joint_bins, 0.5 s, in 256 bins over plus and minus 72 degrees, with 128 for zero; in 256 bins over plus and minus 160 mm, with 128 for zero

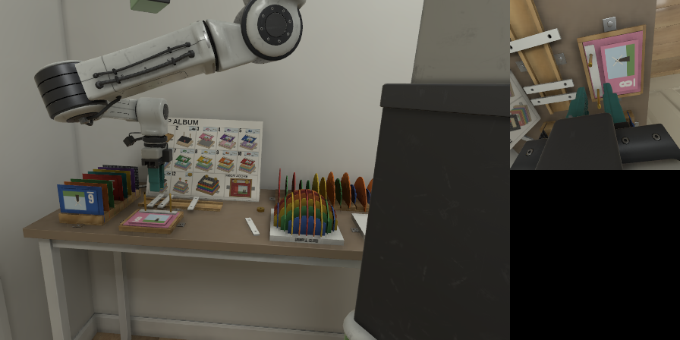R joints -76 71 103 104 -69 -83 91, 713 132 76, 0 0 -100, -84 55 0, 26. Torso joints 489. Base. Camera -217 330 372, 84 -49 -25, -49 -87 4

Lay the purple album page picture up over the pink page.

129 131 126 127 124 128 128 44 128 128 128 128
